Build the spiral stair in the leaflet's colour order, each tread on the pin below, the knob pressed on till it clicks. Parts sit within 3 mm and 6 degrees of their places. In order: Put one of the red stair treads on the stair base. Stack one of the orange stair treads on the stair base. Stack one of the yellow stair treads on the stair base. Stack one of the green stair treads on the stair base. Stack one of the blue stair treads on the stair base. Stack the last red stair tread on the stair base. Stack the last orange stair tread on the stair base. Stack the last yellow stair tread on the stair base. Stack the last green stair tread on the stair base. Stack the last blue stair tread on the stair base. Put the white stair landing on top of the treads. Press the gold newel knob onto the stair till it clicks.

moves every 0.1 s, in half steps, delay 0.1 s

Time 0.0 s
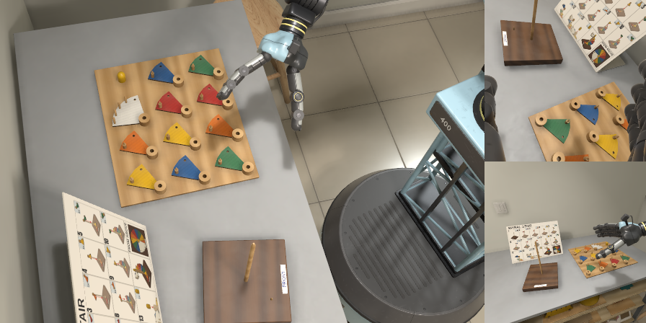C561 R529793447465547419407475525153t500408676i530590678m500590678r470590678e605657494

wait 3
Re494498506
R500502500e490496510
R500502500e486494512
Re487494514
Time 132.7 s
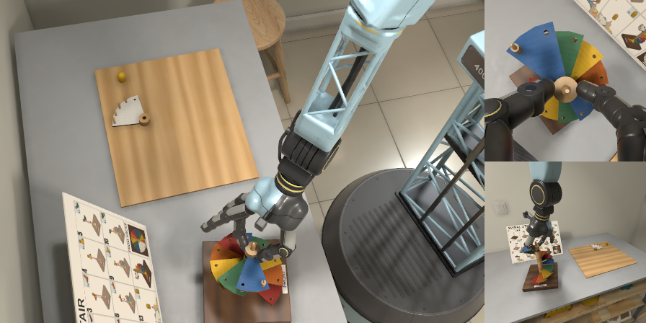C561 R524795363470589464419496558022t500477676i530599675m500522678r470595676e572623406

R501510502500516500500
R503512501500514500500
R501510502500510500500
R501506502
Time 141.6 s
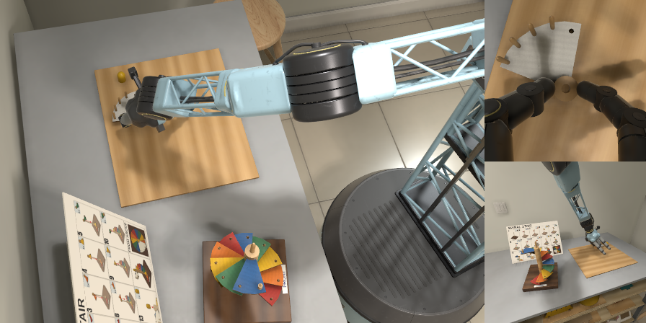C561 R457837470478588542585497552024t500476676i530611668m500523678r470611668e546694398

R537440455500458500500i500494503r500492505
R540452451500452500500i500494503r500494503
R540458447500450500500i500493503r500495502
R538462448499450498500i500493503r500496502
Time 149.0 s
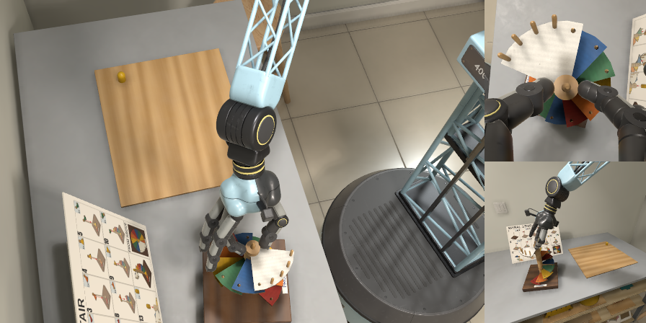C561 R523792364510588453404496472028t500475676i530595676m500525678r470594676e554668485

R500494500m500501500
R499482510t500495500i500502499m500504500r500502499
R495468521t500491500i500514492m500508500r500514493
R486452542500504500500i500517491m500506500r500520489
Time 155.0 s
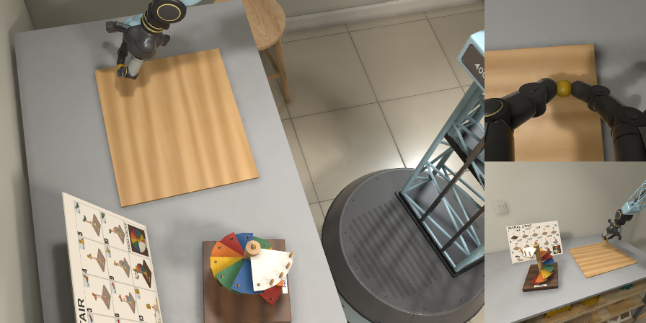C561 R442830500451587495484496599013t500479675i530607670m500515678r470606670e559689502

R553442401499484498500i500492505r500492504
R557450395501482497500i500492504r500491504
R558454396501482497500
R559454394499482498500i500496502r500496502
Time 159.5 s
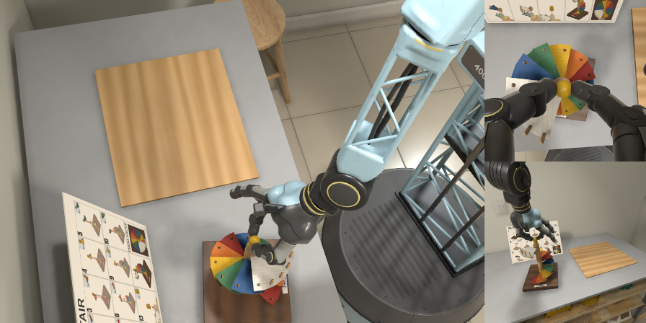C561 R525783364452587495484496599013t500479675i530595676m500515678r470595676e585614397

R500514500
R501514502
R501514502
R501512502
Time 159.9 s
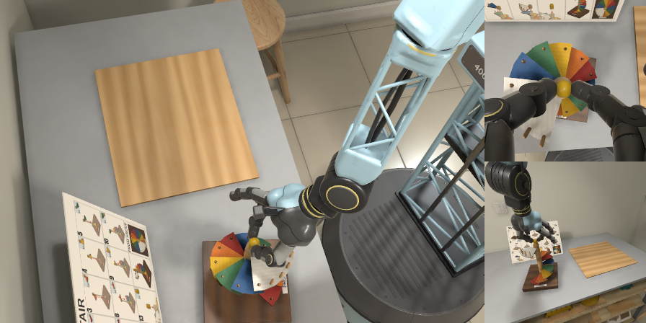C561 R524785363452587495484496599013t500479675i530595676m500515677r470595676e583616397

R501516502
R499520503
R499522503
R500524504
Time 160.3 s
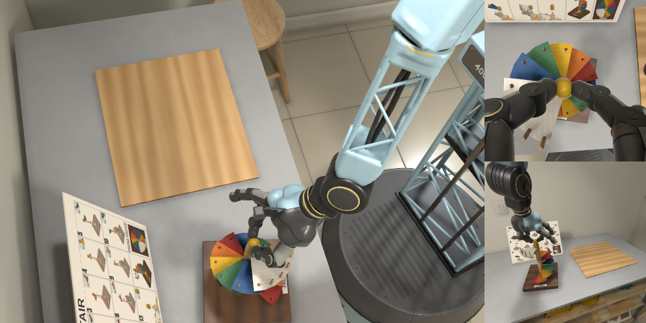C561 R524786363451587495483496599014t500479675i530595676m500516677r470595676e582617397

R500528504
R500530504
hold
hold
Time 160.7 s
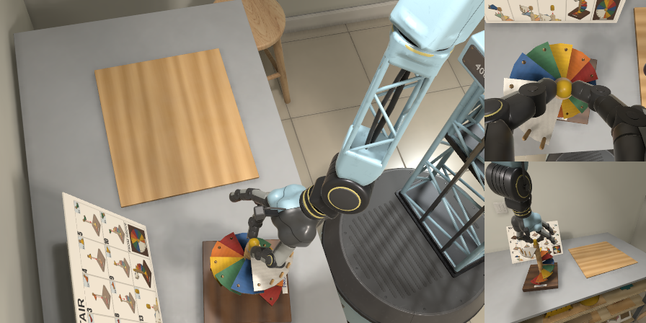C561 R524786363451587495484497599014t500479675i530595676m500516677r470595676e582617397

R501516502
R501506502
R499498503501500497500
R500494504
R501494502
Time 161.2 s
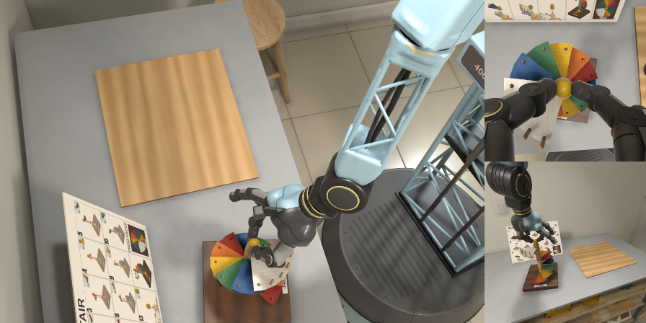C561 R524785363452587495483497599014t500479675i530595676m500515677r470595676e583616397

R501494502
hold
hold
hold
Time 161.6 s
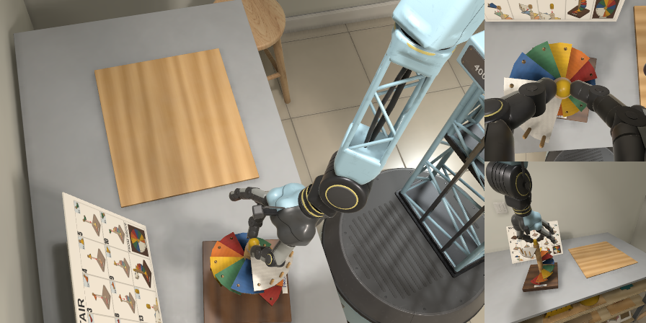C561 R524785364452588495484496599013t500479675i530595676m500515677r470595676e584616397

R501498502t500511496m500485493
Rt500499500m500500501
R501496502m500501500
R501494502
R500494500t500500499m500501499
R502494499t500499500
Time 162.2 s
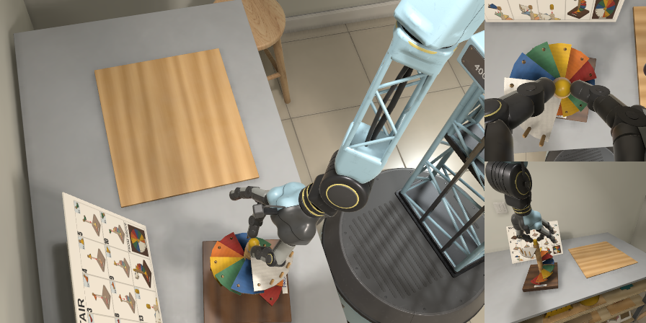C561 R524784364452587495484496599016t500476676i530595676m500516678r470595676e584615397

R510486501t500495500i500502499m500506500r500502499
R520474503t500491500i500515492m500511500r500514493
R532454505t500489501i500520489m500514501r500520489
R544438510t500488501i500519488m500514501
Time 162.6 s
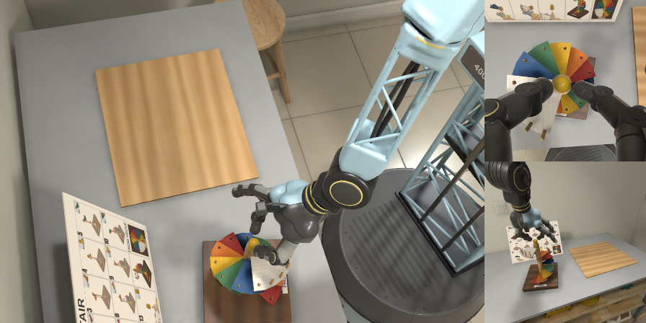C561 R526781364452587495484497599025t500473675i530599674m500521677r470599674e587612397

R555432518t500490500i500514490m500511500r500515489
R564438529497500499500t500494500i500510492m500507500r500511491
R569444536t500498500i500507494m500503500r500509493
R568450538497500499500
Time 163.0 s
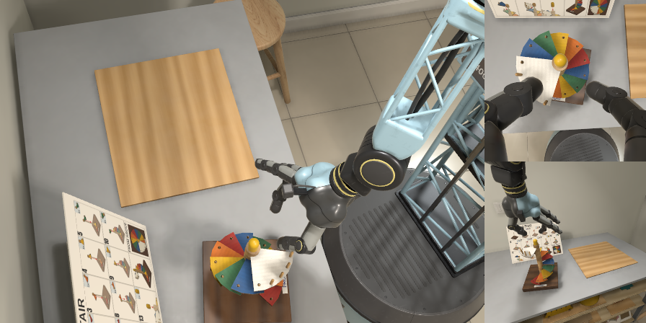C561 R537768367452587494483497599052t500461676i530620661m500535678r470620661e601600402

R563458532i500502498
R554466528499500498500
R538476520
R526482515499500498500i500501500
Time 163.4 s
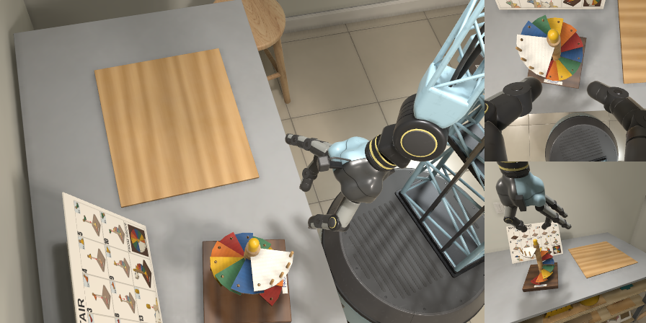C561 R551758375452587492483499599053t500461676i530624657m500536678r470624657e616590411

R514492509
hold
R500500500
hold
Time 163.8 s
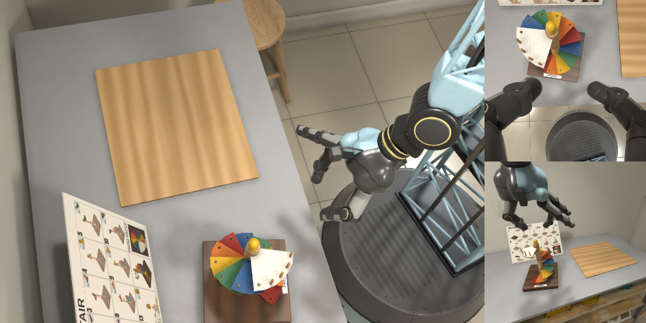C561 R554756376452587492483500599053t500461676i530625656m500536678r470624657e618589412

R500500500
R494506494499492498500
R487512484501484497500
R478518476501476497500
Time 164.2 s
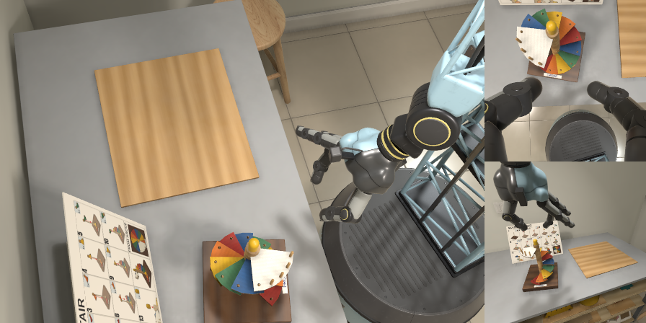C561 R554757376453588491481500598053t500461676i530625657m500536678r470624657e617589412

R473524467500468496500
R468528461502460495500
R463530456502456495500
R463530452502454495500
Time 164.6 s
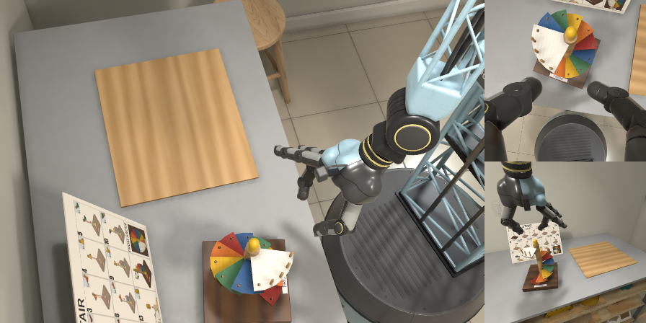C561 R548762369458589483461499592053t500461676i530625657m500536678r470624657e608593413

R463532452502454495500
R461532453502454495500
R461532453502456495500
R461532453504454495500
